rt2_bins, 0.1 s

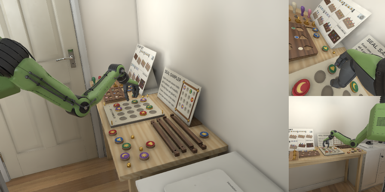R 657 -185 64, 1 0 -100, 100 -8 1, 46, tips 15 16 125, 23 78 126, 6 77 125, -10 40 66. Base. Camera -252 -951 561, 74 55 -39, 57 -82 -7

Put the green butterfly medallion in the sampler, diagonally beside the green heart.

0 128 128 128 128 128 128 132 128 128 128 128 128 128 128 128 128 128 128 128 145 128 133
